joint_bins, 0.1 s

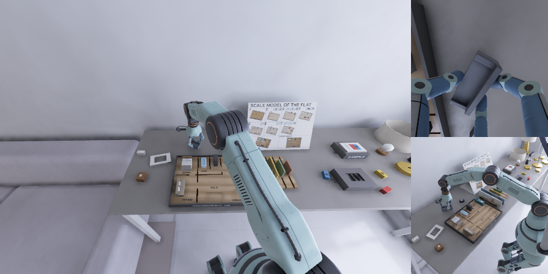R joints -2 53 55 -1 63 52, 647 27 55, 1 0 -100, 65 -76 1, 34, tips 0 -33 147, 18 12 145, -16 12 145. Torso joints 260. Base. Camera 51 181 692, 67 -26 -69, -36 -93 0

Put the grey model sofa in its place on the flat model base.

128 120 139 128 126 104 33 128 128 128 128 128 128 128 128 128 128 128 128 128
